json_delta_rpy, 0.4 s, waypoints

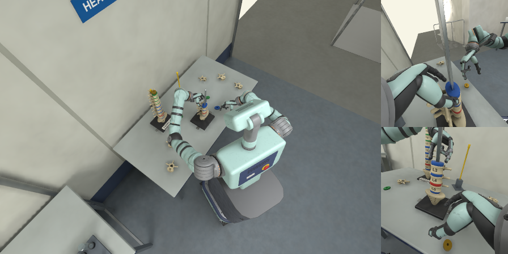R 438 -152 836, -23 53 -81, 90 43 2, 41, tips 13 3 105, 12 76 105, 6 36 62. L 528 -18 930, -50 -28 -82, -45 89 -2, 31, tips 14 -10 104, 14 -68 105, 5 -38 53. Base. Camera -125 395 2056, 42 -19 -89, -48 -88 -4

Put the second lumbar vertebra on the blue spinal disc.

{"right": {"position": {"x": -55.6, "y": 19.3, "z": -16.0}, "rotation": {"roll": 3.3, "pitch": 2.6, "yaw": -4.7}, "thumb": {"thumb_x": 0.0, "thumb_y": 0.4, "thumb_z": 0.0}, "index": {"index_x": 0.0, "index_y": -0.1, "index_z": 0.0}, "middle": {"middle_x": 0.0, "middle_y": -0.2, "middle_z": -0.9}}, "left": {"position": {"x": 4.2, "y": 49.1, "z": 20.0}, "rotation": {"roll": -0.5, "pitch": 0.4, "yaw": 10.3}, "grip": 0.50, "thumb": {"thumb_x": -1.0, "thumb_y": 6.3, "thumb_z": 0.0}, "index": {"index_x": -1.1, "index_y": -7.5, "index_z": 0.1}, "middle": {"middle_x": 0.0, "middle_y": 1.1, "middle_z": 8.3}}, "base": {"forward": -0.4, "left": 1.0, "turn_left": 0.0}}
